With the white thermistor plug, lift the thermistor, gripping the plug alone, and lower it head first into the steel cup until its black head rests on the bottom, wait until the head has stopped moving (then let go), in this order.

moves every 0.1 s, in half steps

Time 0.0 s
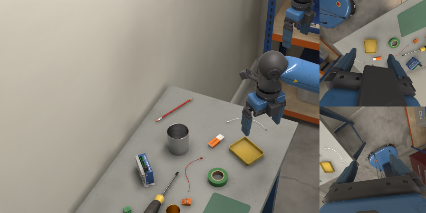C544 R595747580499600500571501570094e672713579 L554753485495600502410496456094e633717483

L500500500500500500488
L498500502498502500500
L495500508498508502475
L491502517494516506500
L486504525489524507462
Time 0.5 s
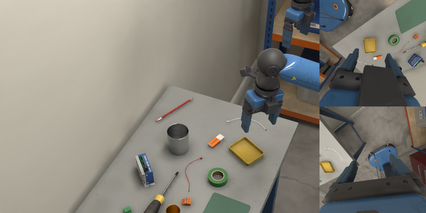C544 R595747580499600500571501570094e672713579 L552753487493600500408493462080e633717484

L479506534487534509500
L472508546483544511478
L470512552479550512500
L470514554477556512500
L471518556475558512500
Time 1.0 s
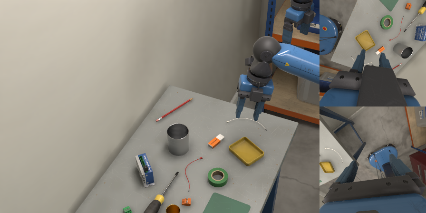C544 R595747580499600500571501570094e672713579 L544757501479597487403480513043e633717489

L471520556475558512500
L474524554475558510500
L478526554475558510500
L478532554475558510500
L480536553475558508500
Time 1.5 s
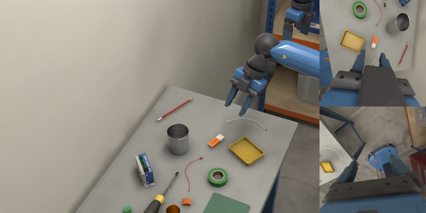C544 R595747580499600500571501570094e672713579 L537765516460590481428482567043e633717494

L482542553477558508500
L484548553477558510500
L486556549477556508500
L488562545477552508500
L491562537483542507500
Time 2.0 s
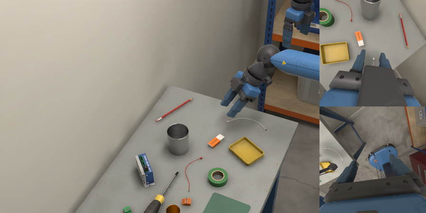C544 R595747580499600500571501570094e672713579 L533780530445582486472498596043e633716498

L494556528490526503500
L497544518496512502500
L499528510
L502514504
hold
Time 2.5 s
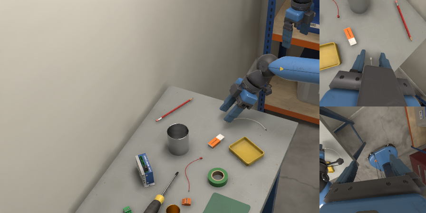C544 R595747580499600500571501570094e672713579 L533789534443581489481500598043e630715501

hold
hold
hold
L500506498500502500496
L498512498500504500500
L498522500500506500500
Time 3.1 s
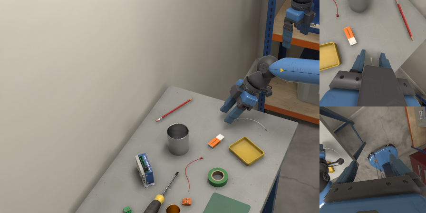C544 R595747580499600500571501570094e672713579 L533790533442581489482500598043e630714501

L500526500500506500500
L500522500500504500496
L500514500
L500506500500500500496
hold
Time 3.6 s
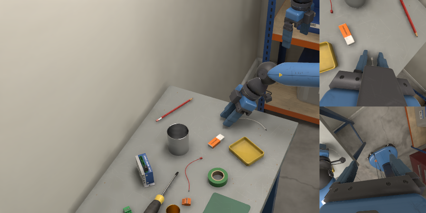C544 R595747580499600500571501570094e672713579 L532795534442581491485500599031e628714502

L500500500500500500496
hold
L500500500500500500496
hold
L500500500500500500496
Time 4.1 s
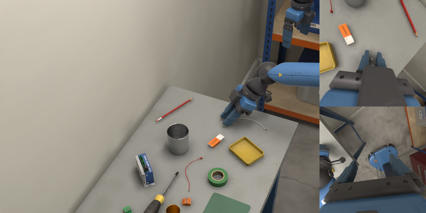C544 R595747580499600500571501570094e672713579 L532795534442581491485500599023e628713502

hold
L500500500500500500496
hold
L500500498500500500496
hold
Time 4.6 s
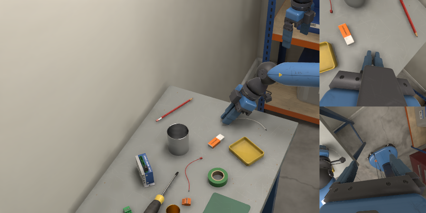C544 R595747580499600500571501570094e672713579 L532795534442581491485500599011e628713502

L502500500500500500497
hold
L500500500500500500497
hold
hold
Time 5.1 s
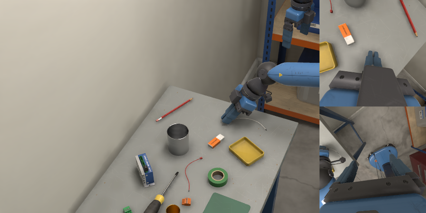C544 R595747580499600500571501570094e672713579 L532795534442581491485500599005e628714502

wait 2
L500494500500500500505
L500488498
L500476498
L498464500
L496450500
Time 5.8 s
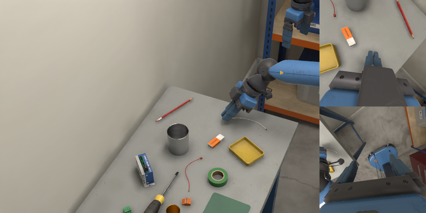C544 R595747580499600500571501570094e672713579 L532790533442581491485500599005e630715500

L498440498
L498428498
L496416498
L494408496
L494404498
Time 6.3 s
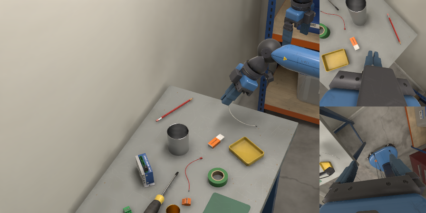C544 R595747580499600500571501570094e672713579 L531769533442581491485500599005e634716498

L492402495
L485402491
L473406484500500502500
L460414475
L445430465500500502500
